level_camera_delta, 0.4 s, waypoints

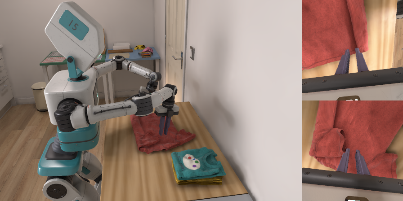R 55 754 1158, -14 99 -7, 89 16 42, 20. L -74 753 1415, -36 93 -4, -93 -36 -11, 20. Base. Camera 795, -1 43 90, 100 2 0

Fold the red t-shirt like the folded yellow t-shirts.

R530500507507504483500 L524500503501500488500 B500500501
